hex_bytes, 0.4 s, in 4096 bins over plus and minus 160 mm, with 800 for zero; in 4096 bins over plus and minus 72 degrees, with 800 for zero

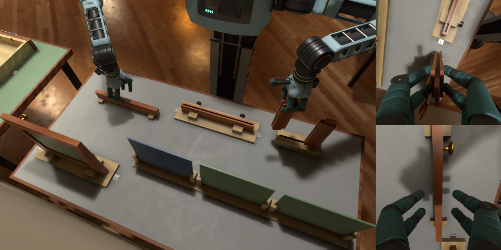R -335 811 659, 0 100 0, 38 0 93, 48, tips 19 -32 131, 19 32 131, -19 32 131, -19 -32 131. L 299 676 475, 0 100 -1, 5 1 100, 12, tips 19 13 130, 19 -15 131, -19 -15 131, -19 13 130. Base. Camera 910, -5 85 52, 100 6 0

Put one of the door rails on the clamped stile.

80080080080080080091F800800800800800800800800800800800800B4099B7957FF7FB497FFF800800800800800800800800800800800800800800800
